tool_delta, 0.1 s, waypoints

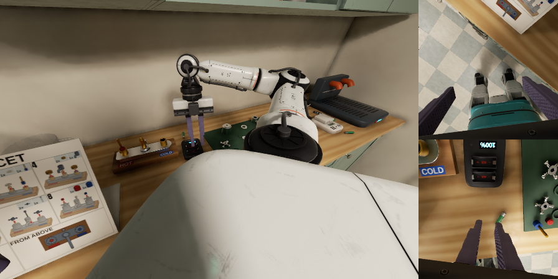R -45 348 409, 6 98 -17, 99 -3 14, 25. L -231 171 -38, 0 100 0, 32 0 95, 128. Base. Head -71 39. Camera 495, 0 63 77, 100 0 0

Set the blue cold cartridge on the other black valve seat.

R479603529499491487500 L500500500500500500500 B500500500 E503500
